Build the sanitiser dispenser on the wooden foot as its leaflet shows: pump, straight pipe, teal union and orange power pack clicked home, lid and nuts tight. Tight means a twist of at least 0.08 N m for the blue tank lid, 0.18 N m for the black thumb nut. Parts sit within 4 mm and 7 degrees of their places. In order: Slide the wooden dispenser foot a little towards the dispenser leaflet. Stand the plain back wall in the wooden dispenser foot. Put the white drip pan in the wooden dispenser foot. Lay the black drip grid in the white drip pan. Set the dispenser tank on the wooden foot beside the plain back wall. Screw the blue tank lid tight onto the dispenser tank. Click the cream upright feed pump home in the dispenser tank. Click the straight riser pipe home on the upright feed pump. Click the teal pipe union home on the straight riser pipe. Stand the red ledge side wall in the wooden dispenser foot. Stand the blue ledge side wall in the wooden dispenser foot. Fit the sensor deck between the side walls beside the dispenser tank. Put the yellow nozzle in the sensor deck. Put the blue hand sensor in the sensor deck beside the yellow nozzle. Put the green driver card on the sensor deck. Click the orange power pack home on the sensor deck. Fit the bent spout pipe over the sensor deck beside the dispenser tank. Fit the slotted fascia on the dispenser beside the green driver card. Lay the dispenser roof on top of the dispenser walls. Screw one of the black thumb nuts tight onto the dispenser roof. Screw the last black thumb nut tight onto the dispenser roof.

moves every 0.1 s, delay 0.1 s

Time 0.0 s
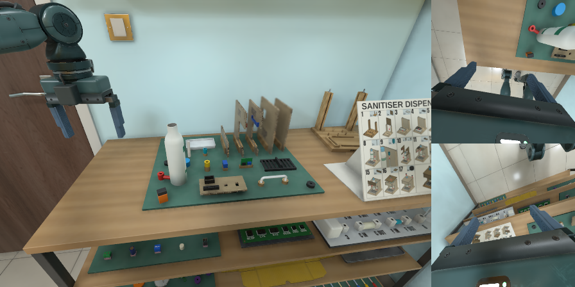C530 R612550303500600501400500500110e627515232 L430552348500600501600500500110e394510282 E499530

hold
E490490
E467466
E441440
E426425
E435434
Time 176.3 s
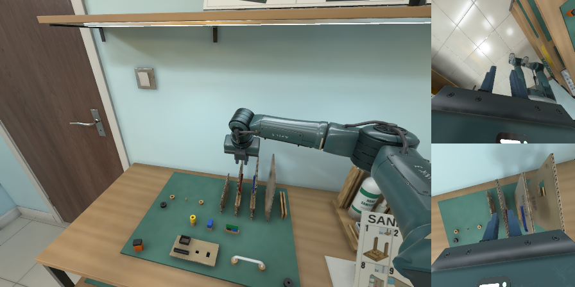C530 R524603391510591540597500476020e580549326 L391565256500600501592500540030e370536188 E476530

R500519500
R501523500
R500521500
R500512500
hold
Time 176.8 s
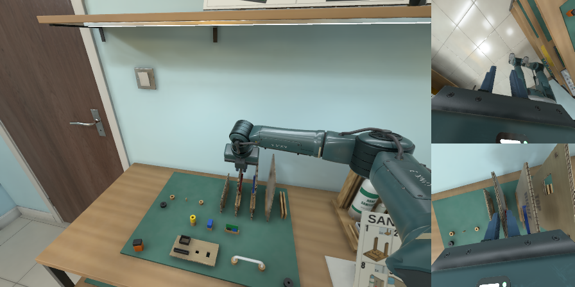C530 R525612391510591541597501476016e580553325 L391565256500600501592500540030e370535188 E476530

hold
R499500500500500501496
hold
R500500500500500500496
hold
R500500500500500500497
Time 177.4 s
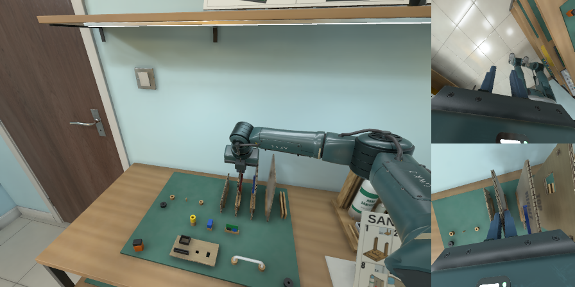C530 R525612391509591541597501476009e580553325 L391565256500600501592500540030e370536188 E476530

hold
hold
hold
R500500500500500500497
hold
hold
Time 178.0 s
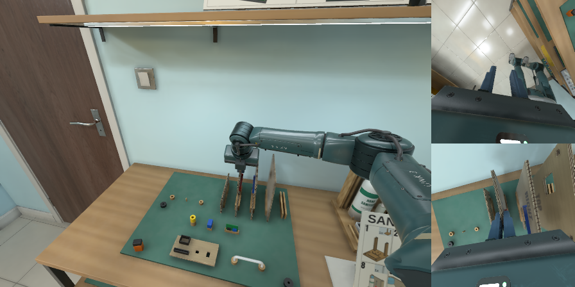C530 R525612391509591541597501476005e580553325 L391565256500600501592500540030e370536188 E476530

R500488500500500500506
R500475500
R500461500
R501454499
R501449498
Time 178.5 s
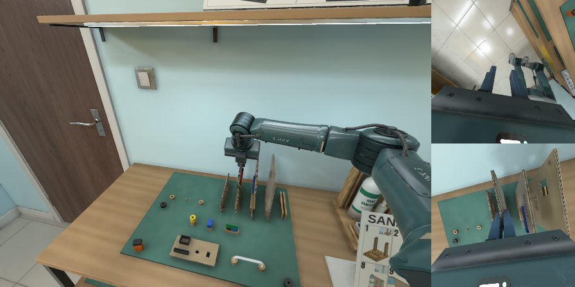C530 R525597391509591541597502476005e581548325 L391565256500600501592500540030e370536188 E476530

R502449498e501477499
R503449497e499478500
R504449494e501480498
R506450491
R510453487
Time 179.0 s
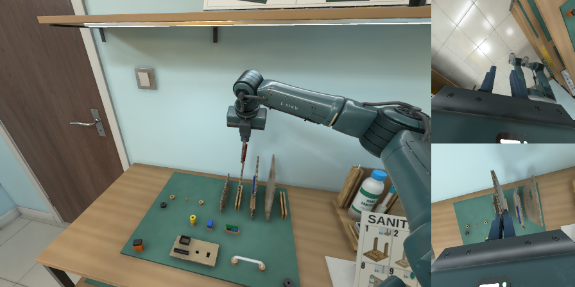C530 R526572389509591541597502476005e582537324 L391565256500600501592500540030e370536188 E476530

R517462478
R525475470
R534487470
R542494474
R547499479499499500500
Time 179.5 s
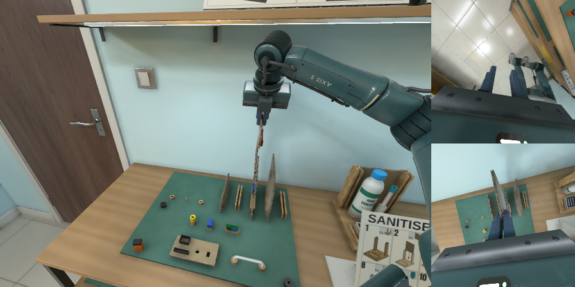C530 R541557374509590542597502476005e596535315 L391565256500600501592500540030e370535188 E476530

R549499484
R550499488
R550499490
R550499491
R550498492500499499500
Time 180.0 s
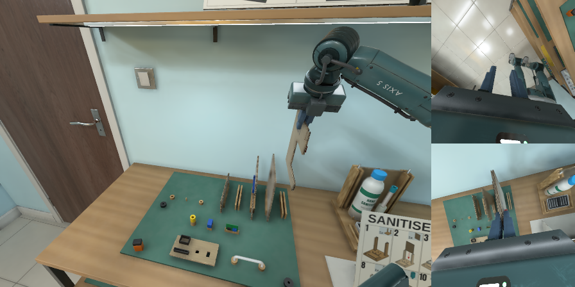C530 R568556367508591541597502477005e613541299 L391565256500600501592500540030e370535188 E476530

R551498493
R551498494
R551499494500500500500
R551499494
R551499494
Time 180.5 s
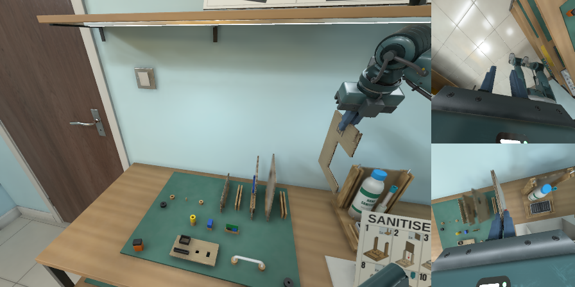C530 R593555363508591542598501478005e621545284 L391565256500600501592500540030e370535188 E476530

R551499494500499500500
R550498494
R547499495e504507488 Le500499500
R535499496
R520500498
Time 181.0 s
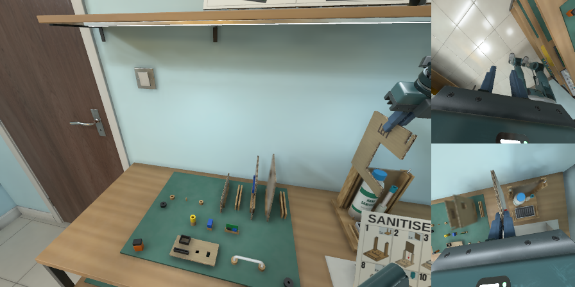C530 R621555360507591542598502479005e624548276 L391565256500600501592500540030e370535188 E476530

R509502499500500499500
R503503500
R501503500
hold
hold
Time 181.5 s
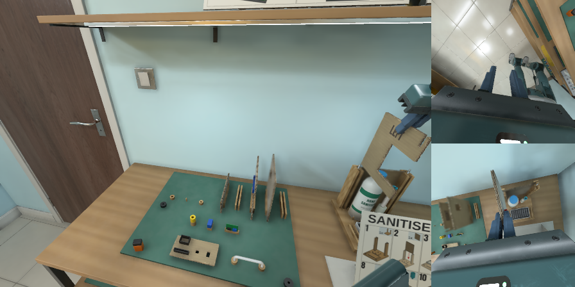C530 R624556360508591542598501479005e624548275 L391565256500600501592500540030e370535188 E476530

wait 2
R500501500
R500503500
R500505500
R500506500
R500506500
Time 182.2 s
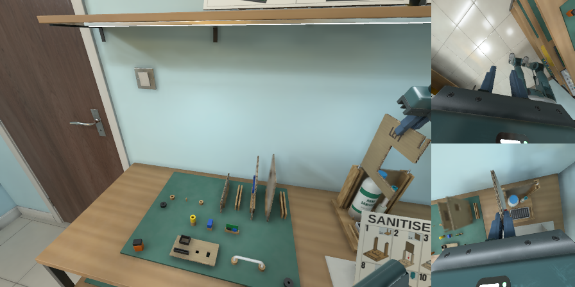C530 R624558360508591542598501479005e624549274 L391565256500600501592500540030e370535188 E476530

R500505500
R500505499
R500506499
R500506500
R500505501
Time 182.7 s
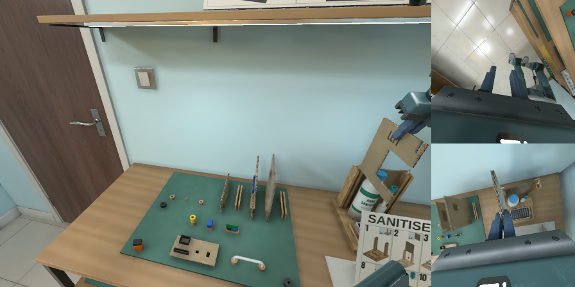C530 R624561359508591542598501479005e625549272 L391565256500600501592500540030e370535188 E476530

R500505500
R500506500
R500505500
R500505500
R500504500
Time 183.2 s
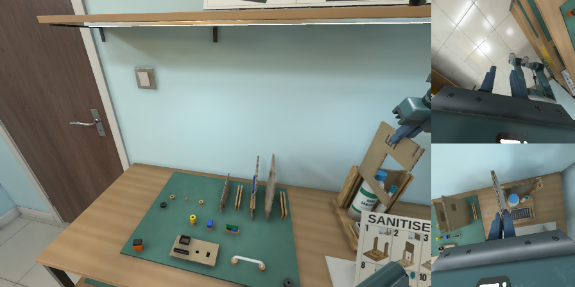C530 R624564360508590542598501479005e625549271 L391565256500600501592500540030e370535188 E476530

R500502500
hold
hold
R500506500
R500516500
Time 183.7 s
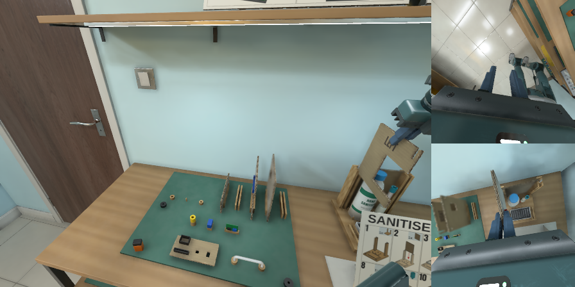C530 R624565360508591542598501479005e625550270 L391565256500600501592500540030e370535188 E476530

R500527500
R500535500
R500540499
R500541500
R500540500
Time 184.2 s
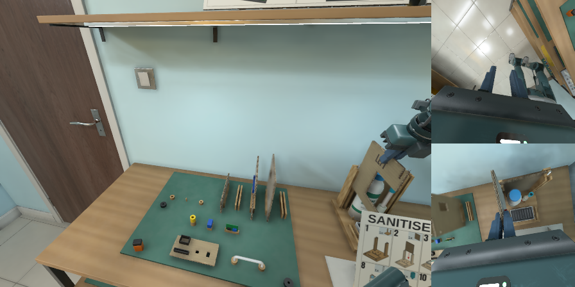C530 R624584360508591542598501479005e626550264 L391565256500600501592500540030e370535188 E476530

R500540500501500499500
R500540499
R500538500
R500532500
R500522500
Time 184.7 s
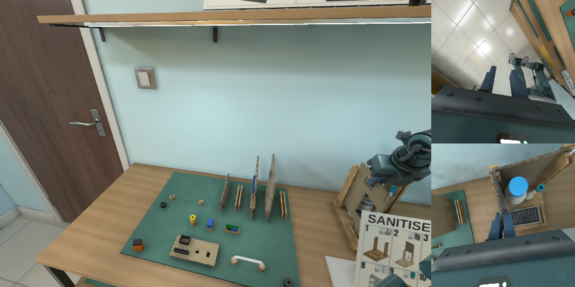C530 R624605360509590542598500479005e626549262 L391565256500600501592500540030e370535188 E476530

R500514500
R500511500
R500507500
hold
hold
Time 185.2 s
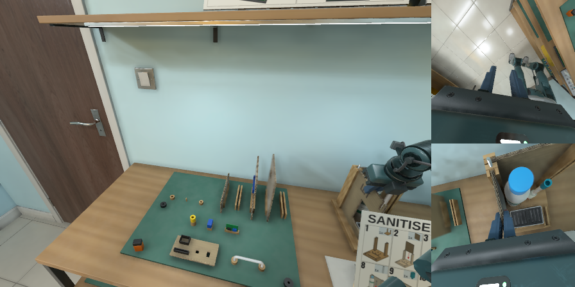C530 R623609360509590543598500479005e626549263 L391565256500600501592500540030e370535188 E476530

R500500500
hold
hold
hold
R500500500500500500510
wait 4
R500492500
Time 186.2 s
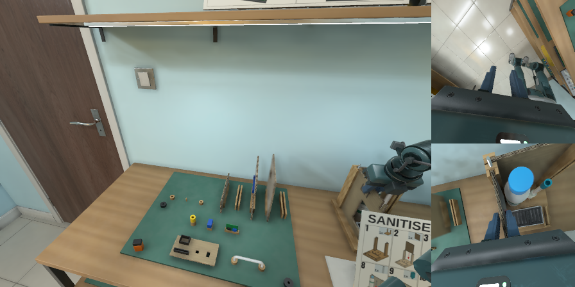C530 R624609360509590543598500479015e626549263 L391565256500600501592500540030e370535188 E476530

R500481500
R499467500
R496457501499500500505
R482466505
R465482511
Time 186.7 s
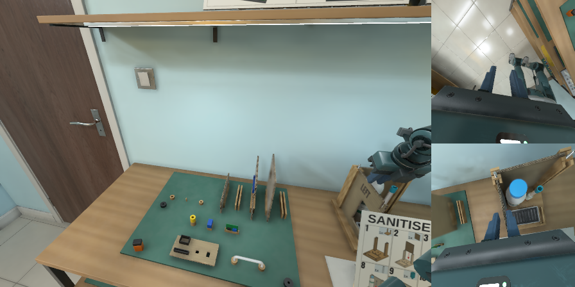C530 R620593361509590542598500479020e626548264 L391565256499600501592500540030e370535188 E476530

R455495515
R451502516500501500500
R451505515
R452504515
R452504515500500501500
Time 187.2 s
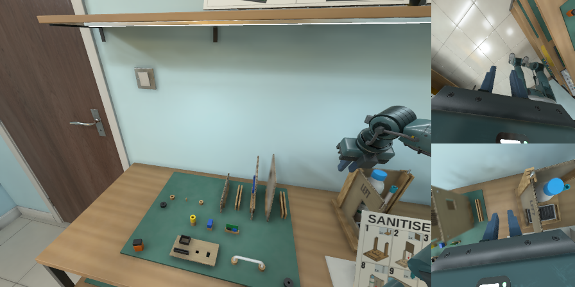C530 R598593368510590542598500478020e623546279 L391565256499600501592500540030e370535188 E476530

R452504515
R452504515500501500500
R452504516500501500500
R452504516e477497537 Le500501500
R452504515
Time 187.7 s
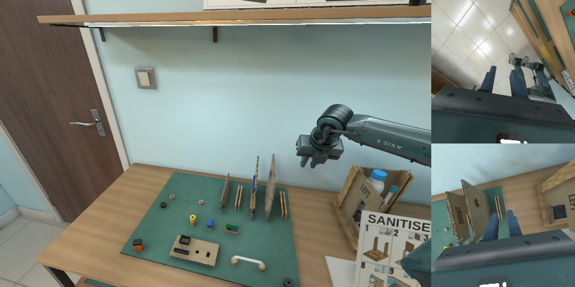C530 R571595377509591541597500477020e613546299 L391565256499600501592500540030e370535188 E476530

R452503515500501500500
R452505515
R453506515
R455508514500500501500
R470510509
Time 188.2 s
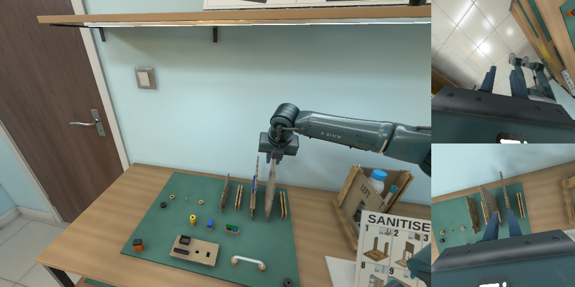C530 R545598385510591541597500476020e596545316 L391565256499600501592500540030e370536188 E476530

R485511505500500500500
R496510502
R499507500
R500504500
hold
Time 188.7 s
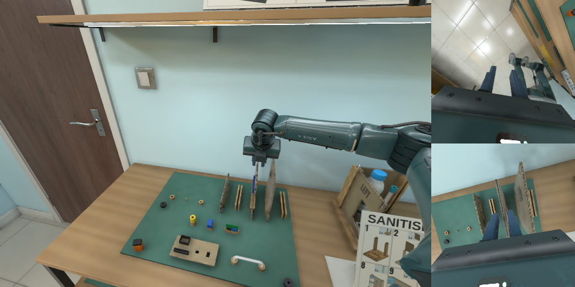C530 R539603387509591541597501476020e593547319 L391565256500600501592500540030e370536188 E476530

hold
hold
R500500500
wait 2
R500509500500500500496e499499501
R499519500
R499522501501501500500
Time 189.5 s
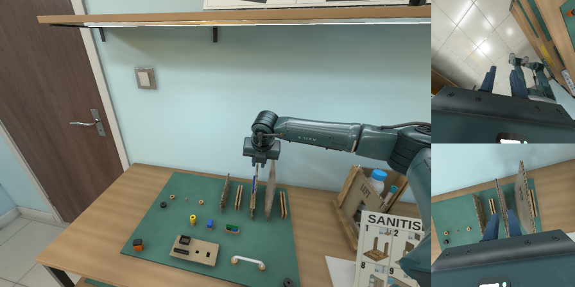C530 R539607388509591541597501476016e592547319 L391565256500600501592500540030e370536188 E476530

R500520500
R501512500
R500504500
hold
R500500500500499500496
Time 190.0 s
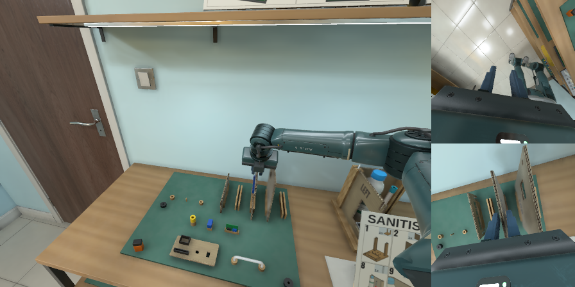C530 R539612388510591541597501475016e592549320 L391565256500600501592500540030e370536188 E476530

hold
hold
R500500499500500500497
hold
R500500500500501500497
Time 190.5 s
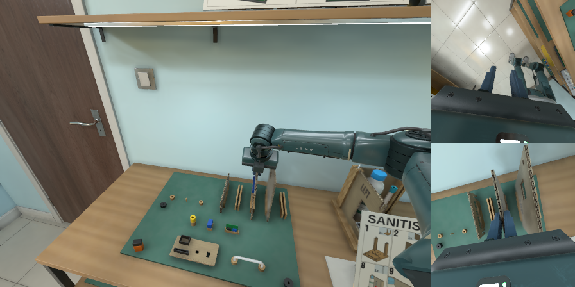C530 R539612388510590541597501476005e592549319 L391565256500600501592500540030e370536188 E476530

hold
hold
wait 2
R500489500500499500506
R500475500
R500460500
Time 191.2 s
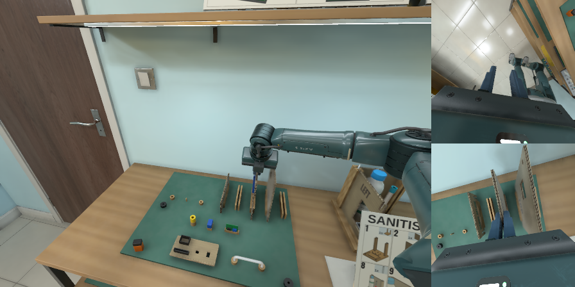C530 R539609387509591541597501476005e592548319 L391565256500600501592500540030e370536188 E476530

R500452500
R501448499
R503449497
R504448496e502481497
R506448494
